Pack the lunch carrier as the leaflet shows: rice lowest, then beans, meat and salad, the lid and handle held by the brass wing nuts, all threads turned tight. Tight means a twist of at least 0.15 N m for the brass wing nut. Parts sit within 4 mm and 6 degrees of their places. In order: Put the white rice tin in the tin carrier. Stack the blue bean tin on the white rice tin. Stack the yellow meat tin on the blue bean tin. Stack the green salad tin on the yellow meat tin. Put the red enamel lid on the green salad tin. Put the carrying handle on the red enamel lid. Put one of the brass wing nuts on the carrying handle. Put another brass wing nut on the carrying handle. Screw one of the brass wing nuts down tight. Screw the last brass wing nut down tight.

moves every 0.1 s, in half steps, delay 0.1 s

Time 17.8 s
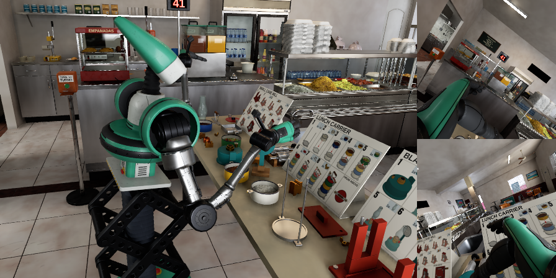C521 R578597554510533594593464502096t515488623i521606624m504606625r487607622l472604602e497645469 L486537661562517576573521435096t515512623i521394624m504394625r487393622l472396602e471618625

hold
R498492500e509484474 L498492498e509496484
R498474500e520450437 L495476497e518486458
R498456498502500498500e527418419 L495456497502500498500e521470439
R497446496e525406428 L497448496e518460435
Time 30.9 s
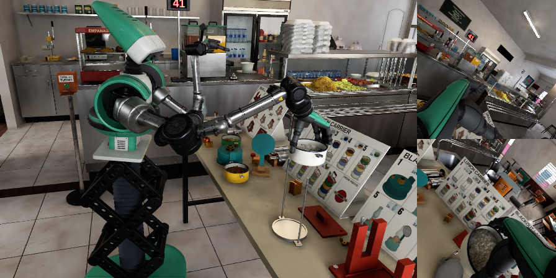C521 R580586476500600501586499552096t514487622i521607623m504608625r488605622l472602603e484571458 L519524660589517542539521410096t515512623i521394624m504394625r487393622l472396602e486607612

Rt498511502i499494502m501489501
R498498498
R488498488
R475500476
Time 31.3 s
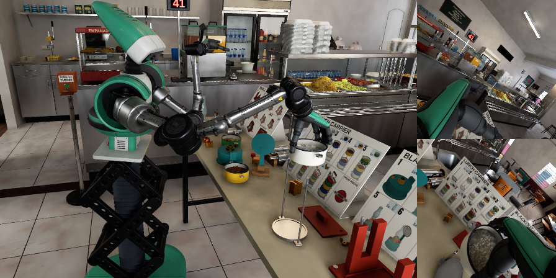C521 R580586476500600501586499551096t514487622i521607623m504607625r488605622l472602603e484571458 L519524660589517542539521410096t515512623i521394624m504394625r487393622l472396602e486607612

R463500466
R460504463500500498500
R467514468
R477528478t499511502
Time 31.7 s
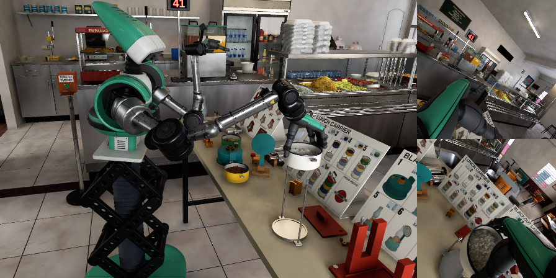C521 R573587469501600501586498551096t514487622i521607623m504607625r488605622l472602603e478573453 L519524660589517542539521410096t515512623i521394624m504394625r487393622l472396602e486607612

R488538490e474510483
R495540497
R498534500
R498524502
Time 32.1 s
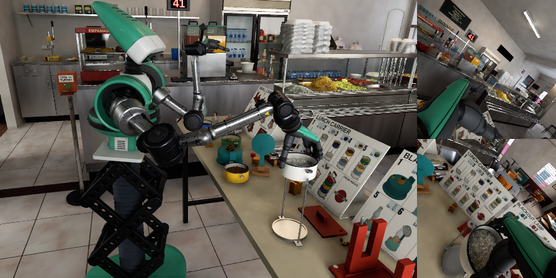C521 R571595467501600501586499551096t515487622i521607623m504607625r488605622l472602603e473575449 L519524660589517542539521410096t515512623i521394624m504394625r487393622l472396602e487607612

R498512500
hold
hold
R500498500500502500500
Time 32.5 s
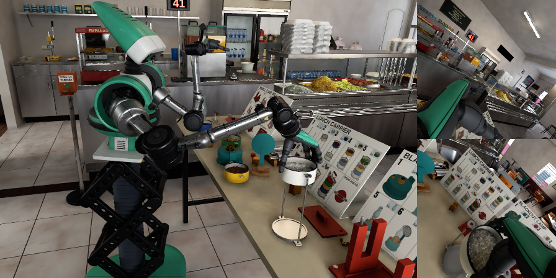C521 R571598467501600501586498551096t515487622i521607623m504607625r488604622l472602603e472576448 L519524660589517542539521410096t515512623i521394624m504394625r487393622l472396602e487607612

hold
hold
R498500500
R498502500
R498506500
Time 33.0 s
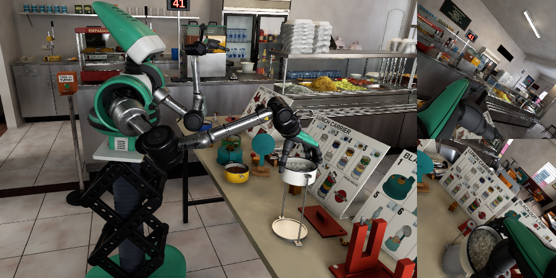C521 R571598467501600501586499551096t515487622i521607623m504607625r488604622l472602603e472576448 L519524660589517542539521410096t515512623i521394624m504394625r487393622l472396602e487607612

R498508500
R498510500
R500508502
hold
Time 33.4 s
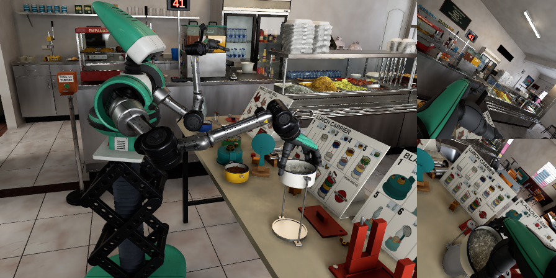C521 R571600467501600501586499551096t515487622i521607623m504607625r488605622l472602603e471577448 L519524660589517542539521410096t515512623i521394624m504394625r487393622l472396602e487607612

hold
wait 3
R498496498
hold
hold
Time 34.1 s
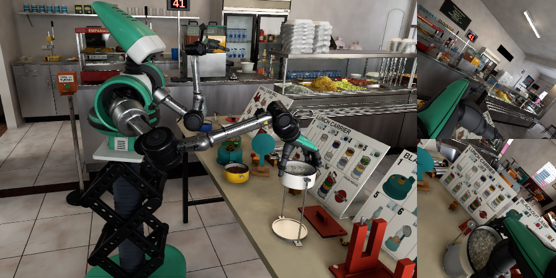C521 R571601467501600501586499551096t515487622i521607623m504607625r488604622l472602603e471578448 L519524660589517542539521410096t515512623i521394624m504394625r487393622l472396602e487607612

hold
R498510500
R498528500
R498548500
R500558500
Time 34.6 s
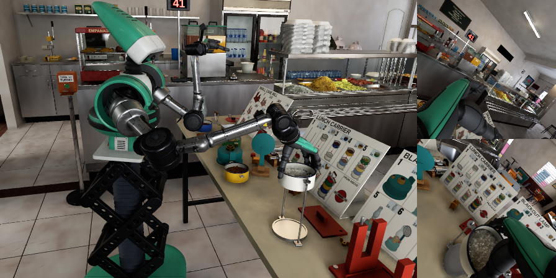C521 R570604467501600501586499551096t515487622i521607623m504607625r488605622l472602603e470578448 L519524660589517542539521410096t515512623i521394624m504394625r487393622l472396602e487607612

R500566500
R500566500
R498566502
R498566502
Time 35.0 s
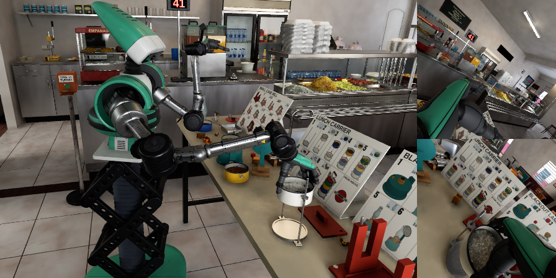C521 R571617467501600501586499551096t515487622i521607623m504607625r488604622l472602603e468583448 L519524660589517542539521410096t515512623i521394624m504394625r487393622l472396602e487607612

R498566500
R500566500500498498500
R500564500
R500562500e499514504
